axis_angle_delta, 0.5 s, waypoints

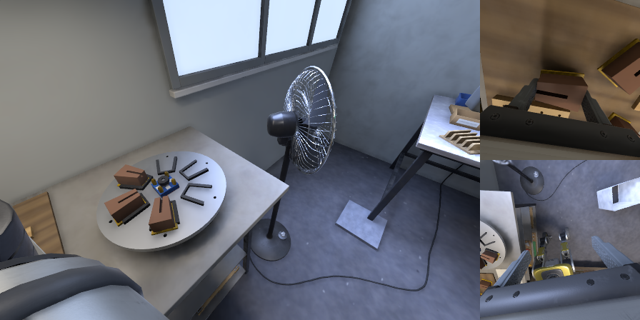R 375 -148 1286, 0 0 -100, 0 -100 0, 110. L -144 713 935, 0 0 -100, 96 -28 0, 73. Base. Head 28 41. Camera 114 41 1351, 67 36 -65, 47 -88 0

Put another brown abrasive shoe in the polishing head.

right position: 0.0 -0.1 0.0; rotation: 1.00 0.09 0.01 0.1
left position: 10.1 -2.8 8.1; rotation: 0.01 0.01 1.00 10.4; gripper: 6.3
base: 0.0 0.0 0.0
head: -0.1 0.0
